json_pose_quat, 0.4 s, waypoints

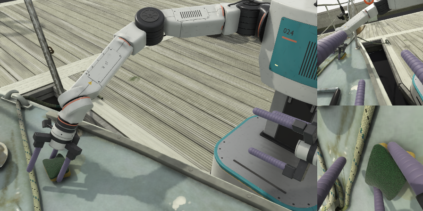R 883 -391 508, 52 -9 -85, -58 -77 -27, 91. L 515 95 761, -1 -100 -10, -100 1 2, 116. Camera 1066 308 1193, -57 -59 -57, -72 69 0
{"right": {"position": [0.883, -0.391, 0.508], "rotation": [0.050, -0.900, 0.337, -0.272], "gripper": 0.091}, "left": {"position": [0.515, 0.095, 0.761], "rotation": [0.481, 0.525, -0.521, 0.470], "gripper": 0.116}}

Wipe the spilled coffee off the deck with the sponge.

{"right": {"position": [0.829, -0.370, 0.507], "rotation": [0.052, -0.899, 0.337, -0.276], "gripper": 0.090}, "left": {"position": [0.514, 0.094, 0.762], "rotation": [0.481, 0.525, -0.522, 0.470]}}
